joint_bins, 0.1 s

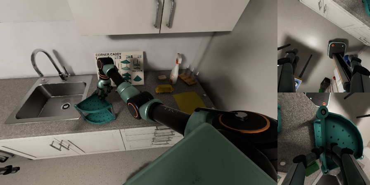R joints 53 -8 49 15 -104 -95, 639 -87 173, -8 32 -94, -23 92 33, 0, tips 0 -7 144, 12 7 146, -12 7 146. L joints -15 128 129 -68 55 -53, 381 352 305, 0 0 -100, 0 -100 0, 126, tips 0 75 145, 12 -74 147, -12 -74 147. Torso joints 889. Base. Head -32 48. Camera 122 -40 739, 57 -36 -74, -53 -85 0

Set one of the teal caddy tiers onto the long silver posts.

128 128 127 128 129 128 0 128 128 128 128 128 128 128 128 128 128 128 128 128 128 128 255 128 128 128 128 128 128 128 128 128 128 128 128 128 128 128
